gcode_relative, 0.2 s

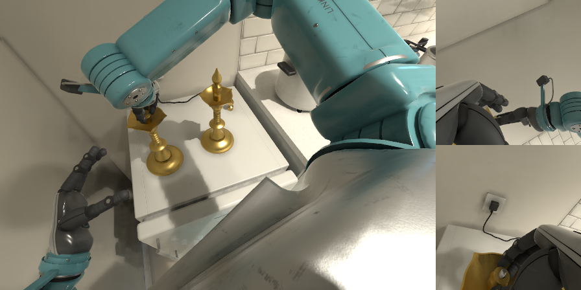R 491 -147 235, 23 14 -96, 61 -79 3, 23, tips 15 25 124, 24 64 126, 6 62 125. L 347 -6 278, 0 -94 35, -100 0 0, 96, tips 15 12 123, 21 -106 124, 4 -106 125. Base. Head -43 53. Camera 104 -50 562, 44 -40 -80, -68 -74 0

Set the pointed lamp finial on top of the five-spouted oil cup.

T1 G91 G1 X2.8 Y-15.2 Z17.4 A-0.2 B0.2 C1.8 S49.7
T1 M100 (thumb) -0.1 -10.1 0.0
T1 M100 (index) 0.0 11.7 -1.0
T1 M100 (middle) 0.0 12.1 0.0
